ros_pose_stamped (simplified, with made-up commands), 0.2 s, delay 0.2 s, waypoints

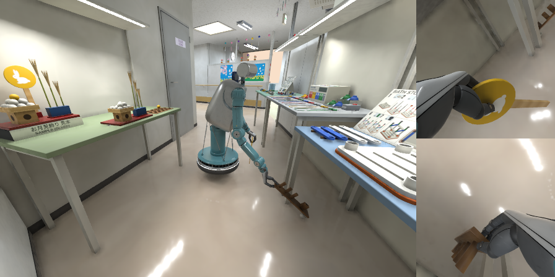R 508 -450 251, 91 -23 -34, -35 2 -94, 7, tips 15 37 124, 21 59 125, 3 59 125. L 383 191 346, 4 -4 -100, -98 18 -5, 3, tips 16 -37 124, 21 -55 125, 3 -55 125. Base. Camera 145 -1499 1036, -15 92 -37, 99 16 -1
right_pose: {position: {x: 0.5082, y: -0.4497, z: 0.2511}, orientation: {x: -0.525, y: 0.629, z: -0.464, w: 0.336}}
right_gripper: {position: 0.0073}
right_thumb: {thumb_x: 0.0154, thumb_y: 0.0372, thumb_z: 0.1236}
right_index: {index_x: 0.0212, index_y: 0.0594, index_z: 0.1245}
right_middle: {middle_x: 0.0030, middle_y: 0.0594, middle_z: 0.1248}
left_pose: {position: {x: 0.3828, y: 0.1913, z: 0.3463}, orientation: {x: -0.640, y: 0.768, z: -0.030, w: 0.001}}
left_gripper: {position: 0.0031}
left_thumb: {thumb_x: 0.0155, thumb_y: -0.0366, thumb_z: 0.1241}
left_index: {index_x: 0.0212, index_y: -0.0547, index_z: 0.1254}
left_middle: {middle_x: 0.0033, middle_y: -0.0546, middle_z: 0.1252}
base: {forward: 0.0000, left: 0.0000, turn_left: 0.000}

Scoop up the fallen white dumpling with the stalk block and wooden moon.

right_pose: {position: {x: 0.5141, y: -0.4546, z: 0.2465}, orientation: {x: -0.525, y: 0.631, z: -0.461, w: 0.337}}
right_gripper: {position: 0.0000}
right_thumb: {thumb_x: 0.0171, thumb_y: 0.0673, thumb_z: 0.1078}
right_index: {index_x: 0.0203, index_y: 0.0460, index_z: 0.1191}
right_middle: {middle_x: 0.0043, middle_y: 0.0478, middle_z: 0.1197}
left_pose: {position: {x: 0.3827, y: 0.1914, z: 0.3464}, orientation: {x: -0.642, y: 0.766, z: -0.035, w: -0.005}}
left_gripper: {position: 0.0000}
left_thumb: {thumb_x: 0.0178, thumb_y: -0.0587, thumb_z: 0.1150}
left_index: {index_x: 0.0199, index_y: -0.0396, index_z: 0.1186}
left_middle: {middle_x: 0.0041, middle_y: -0.0464, middle_z: 0.1216}
base: {forward: -0.0001, left: 0.0002, turn_left: 0.000}
